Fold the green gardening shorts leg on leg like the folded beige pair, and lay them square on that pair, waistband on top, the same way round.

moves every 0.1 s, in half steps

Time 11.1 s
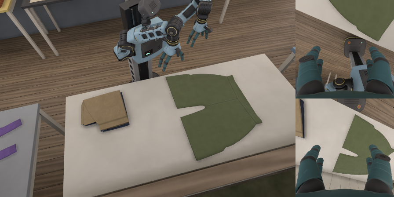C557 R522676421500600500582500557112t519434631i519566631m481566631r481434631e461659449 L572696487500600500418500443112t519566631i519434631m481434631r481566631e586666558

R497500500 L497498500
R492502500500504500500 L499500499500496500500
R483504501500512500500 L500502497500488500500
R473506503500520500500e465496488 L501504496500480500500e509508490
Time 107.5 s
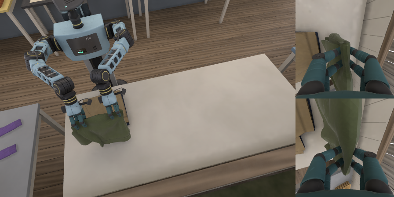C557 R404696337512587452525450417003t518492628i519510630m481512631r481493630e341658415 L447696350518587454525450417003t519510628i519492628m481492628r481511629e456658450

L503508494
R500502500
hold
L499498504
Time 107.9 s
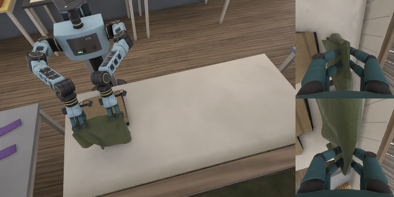C557 R405697336512586451525450417003t518492628i519510630m481512631r481493630e342659415 L447697349519587454525450417003t519510628i519492628m481492628r481511629e455659449

hold
R497498503
hold
hold
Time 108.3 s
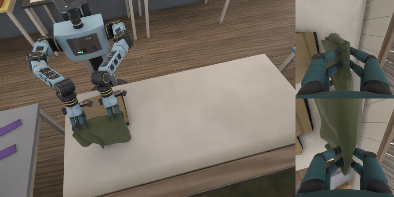C557 R404697336512586451525450417003t518492628i519510630m481512631r481493630e342659415 L447697349519587454525450417003t519510628i519492628m481492628r481511629e455659449

hold
hold
hold
hold
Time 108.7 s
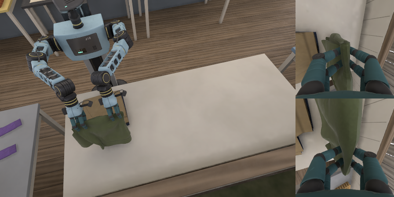C557 R404697336512586451525450417003t518492628i519510630m481512631r481493630e342659415 L447697349519587454525450417003t519510628i519492628m481492628r481511629e455659449

hold
hold
hold
hold
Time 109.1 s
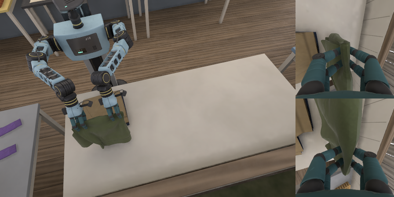C557 R404697336512586451525450417003t518492628i519510630m481512631r481493630e342659415 L447697349519587454525450417003t519510628i519492628m481492628r481511629e455659449

hold
hold
hold
hold
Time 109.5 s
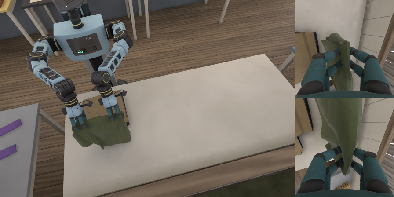C557 R404697336512586451525450417003t518492628i519510630m481512631r481493630e342659415 L447697349519587454525450417003t519510628i519492628m481492628r481511629e455659449

hold
hold
hold
hold
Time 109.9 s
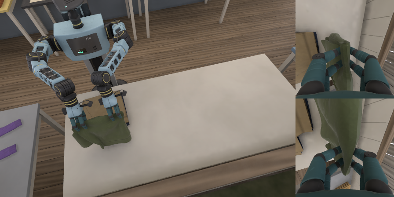C557 R404697336512586451525450417003t518492628i519510630m481512631r481493630e342659415 L447697349519587454525450417003t519510628i519492628m481492628r481511629e455659449

hold
hold
hold
hold
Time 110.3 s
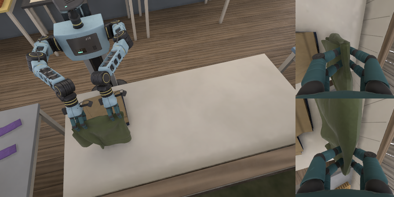C557 R404697336512586451525450417003t518492628i519510630m481512631r481493630e342659415 L447697349519587454525450417003t519510628i519492628m481492628r481511629e455659449

hold
hold
hold
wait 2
R500500497497500500500 L501502499497502497500
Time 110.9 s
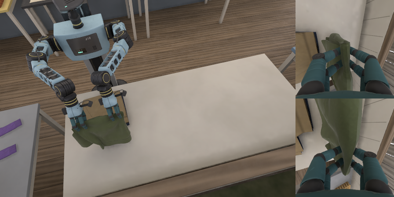C557 R404697336512586451525450417003t518492628i519510630m481512631r481493630e342659415 L447697349519587454525450417003t519510628i519492628m481492628r481511629e455659449

R501504490496500499500 L504504490494502497500
R504508487493500499500 L505508486493500496500
R505510486491500498500 L505510486491500498500
R504510487491500498500 L504512487491500498500
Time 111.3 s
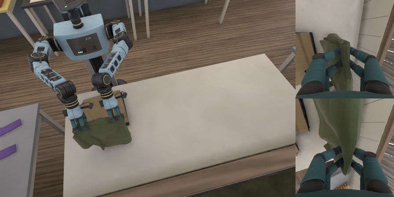C557 R405699333513585448525447419003t518492628i519510630m481512631r481493630e343661415 L448699346520585450524447419003t519511628i519492628m481493628r481511629e454660448

R502510491494500497500 L502512491
R500512497496500499500 L503512497496500499500
R497512503 L500512503
R496512510 L498512509
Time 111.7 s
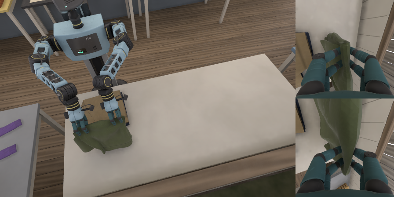C557 R406701331513583446524445420003t518492628i519510630m481512631r481493630e343662415 L448701344520583448524445420003t519511628i519492628m481493628r481511629e455661448

R495512514 L497512516
R492512520e480490498 L494510522
R491510524 L493510526
R490508532 L490508532
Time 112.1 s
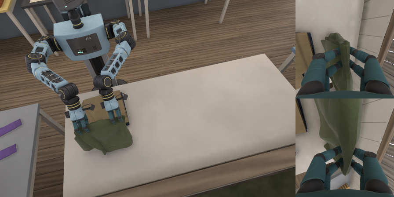C557 R405703334513583446524444421003t518492628i519510630m481512631r481493630e339660414 L448704347520583448524444421003t519511628i519492628m481493628r481511629e459660449

R488508537 L489508536
R485508540 L488510540
R485508543 L488510543
R485510543499500499500 L487510545499500499500
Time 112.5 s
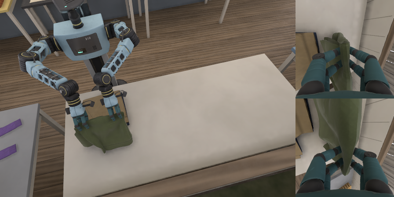C557 R403705340513583446524444421003t518492628i519510630m481512631r481493630e332657414 L446705353520583448524444421003t519511628i519492628m481493628r481511629e465658453

R486512542 L487512545
R486514542499500499500 L488512543e519484520
R485512543499500499500 L488514543499500499500
R487512545e476484505 L488512543
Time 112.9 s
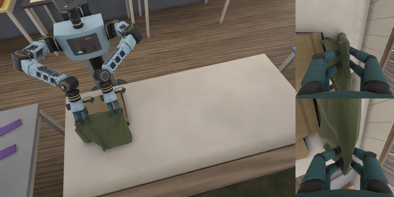C557 R401708347514582444524443422003t518492628i519510630m481512631r481493630e325654414 L444708360521582447524443422003t519511628i519492628m481493628r481511629e469655457

R487512545499502499500 L487514545499502499500
R487512545 L488512543499502499500
R485514543497500500500 L488514543499500499500
R485512543 L488512543499500499500
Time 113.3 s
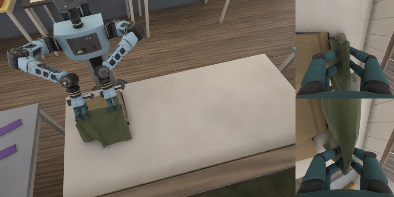C557 R399711355514581443523441422003t518492628i519510630m481512631r481493630e321651415 L441711368521581445523442422003t519511628i519492628m481493628r481511629e473653461

R486512542497500500500 L486512542499500499500
R486512542 L486512542499500499500
R488512540499500499500 L488512540499500499500
R488512537499500499500e489492506 L489512539497500497500
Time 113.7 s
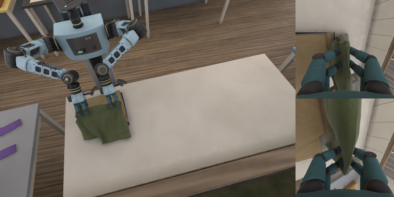C557 R396713362515580442523440423003t518492628i519510630m481512631r481493630e317650416 L439713375521580444523440423003t519511629i519492628m481493628r481511629e475652463

R488512537 L489512536
R489512536499500499500 L489512536497500500500
R489512533 L490512534
R492510530497500500500 L492510530499500499500
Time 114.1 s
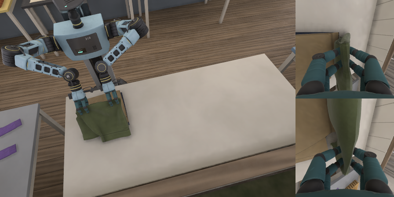C557 R395715368515579441523439424003t518492628i519510630m481512631r481493630e315649417 L437715381521579443523439424003t519511629i519492628m481493628r481511629e477651465

R491510527 L491510527
R491508524 L493510526499500499500
R491508522 L493508523
R494504516
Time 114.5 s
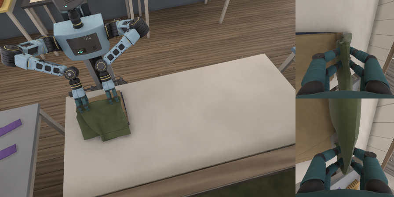C557 R393717372515579440523439425003t518492628i519510630m481512631r481493630e314649418 L436718385522579442523439424003t519511629i519492628m481493628r481511629e478651466

L498500509r500464475
hold
hold
hold
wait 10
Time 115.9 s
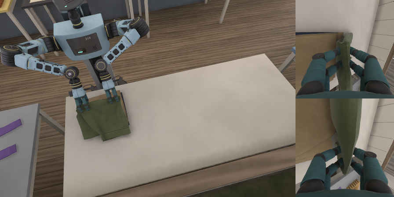C557 R393718373515579441523439424003t518492628i519510630m481512631r481493630e313649418 L436718386522579443523439424003t519511629i519492628m481493628r481512629e478651467

R496502510499500499500 L498502509499500499500
R495506517 L495506517497500497500e499494501
R493508526496500499500 L493508526496500499500e499494504
R492510530496500499500 L492510530496500499500
